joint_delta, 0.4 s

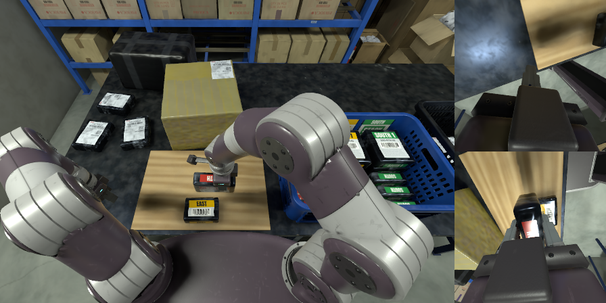R joints -40 4 46 100 -15 24 145, 343 17 263, 16 -1 -99, -99 2 -16, 48. L joints 49 32 50 70 14 38 -87, 325 442 140, 0 -23 -97, -44 -87 20, 0. Torso joints 821. Base. Head 0 55. Camera 14 3 906, 57 0 -82, 0 -100 0

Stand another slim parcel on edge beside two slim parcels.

R680444431568638613195495 L500500500500500499500500
